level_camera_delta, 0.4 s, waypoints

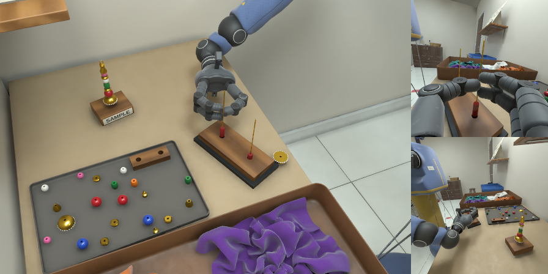R 49 707 703, 13 -1 -99, -99 -6 -13, 0, tips 0 -10 158, 15 8 160, -15 6 160. Base. Camera 820, 1 75 66, 100 -1 0

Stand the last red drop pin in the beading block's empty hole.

R500511500t500502499i500499499m500498499 B500500500
